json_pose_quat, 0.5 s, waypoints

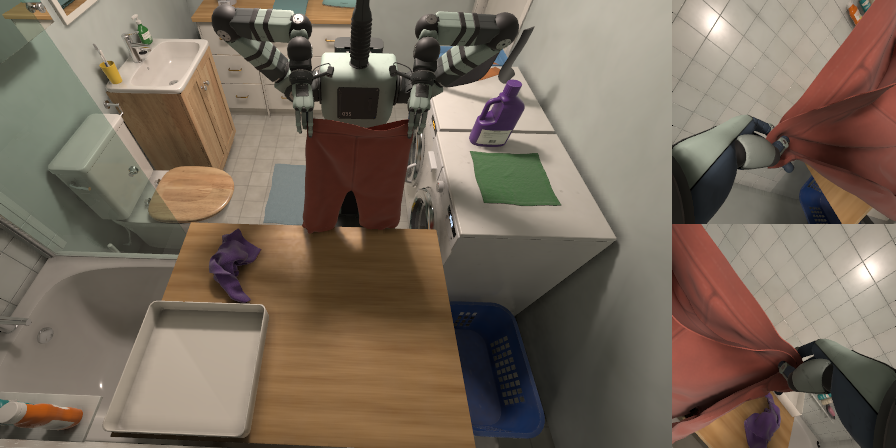R 386 -147 1246, 20 0 -98, 97 10 20, 0, tips 19 57 94, 18 70 108, 4 31 101, -11 56 102. L 385 147 1250, 20 -2 -98, -97 9 -20, 0, tips 20 -58 94, 16 -69 108, 5 -29 99, -10 -56 103. Base. Camera 1137 -38 1821, -58 -2 -81, -4 100 0
{"right": {"position": [0.386, -0.147, 1.246], "rotation": [0.074, 0.665, 0.740, 0.070], "gripper": 0.000, "thumb": [0.019, 0.057, 0.094], "index": [0.018, 0.070, 0.108], "middle": [0.004, 0.031, 0.101], "ring": [-0.011, 0.056, 0.102]}, "left": {"position": [0.385, 0.147, 1.250], "rotation": [0.067, -0.669, 0.736, -0.077], "gripper": 0.000, "thumb": [0.020, -0.058, 0.094], "index": [0.016, -0.069, 0.108], "middle": [0.005, -0.029, 0.099], "ring": [-0.010, -0.056, 0.103]}, "base": [0.000, 0.000, 0.000]}

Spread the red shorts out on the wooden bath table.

{"right": {"position": [0.386, -0.147, 1.198], "thumb": [0.018, 0.071, 0.082], "index": [0.017, 0.055, 0.107], "middle": [0.005, 0.025, 0.097]}, "left": {"position": [0.384, 0.147, 1.203], "thumb": [0.018, -0.072, 0.082], "index": [0.016, -0.055, 0.107], "middle": [0.005, -0.026, 0.098]}}
